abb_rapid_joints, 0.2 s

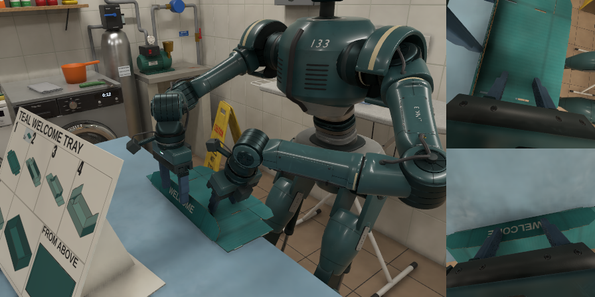R joints 66 11 -65 79 -118 103 59, 505 -31 43, 2 0 -100, -1 -100 0, 80. L joints 59 40 -71 107 -98 67 -32, 423 53 17, 0 -51 -86, -100 1 -1, 50. Torso joints 390. Base. Camera 829 644 477, -52 -75 -41, -81 59 -4
T_ROB_R: MoveAbsJ [66.3,11.4,-65.0,78.8,-118.5,103.1,59.0], vmax, fine, tool0;
T_ROB_R: g_MoveTo 80.2;
T_ROB_L: MoveAbsJ [58.8,40.4,-71.5,106.8,-97.6,66.9,-31.6], vmax, fine, tool0;
T_ROB_L: g_MoveTo 50.0;
Set_torso [390.0];
Set_base [0.0,0.0,0.0];

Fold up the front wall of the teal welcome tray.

T_ROB_R: MoveAbsJ [67.7,13.3,-68.1,82.3,-116.0,101.7,61.1], vmax, fine, tool0;
T_ROB_R: g_MoveTo 67.2;
T_ROB_L: MoveAbsJ [58.5,40.1,-72.0,106.1,-98.1,66.9,-31.8], vmax, fine, tool0;
T_ROB_L: g_MoveTo 50.4;
Set_base [-0.1,-0.2,0.0];
